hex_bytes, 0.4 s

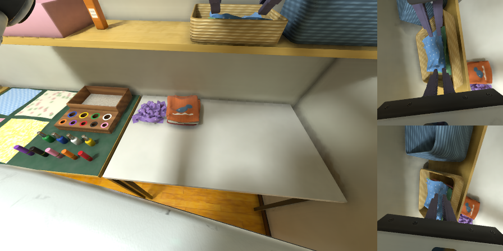R 202 63 454, -3 69 73, -7 72 -69, 14. L 74 63 469, 27 68 68, -7 72 -69, 14. Base. Head 14 52. Camera 1361, 0 79 62, 100 0 0

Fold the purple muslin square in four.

7E08166A0800800800E4C846817697800800800E48800800800800800
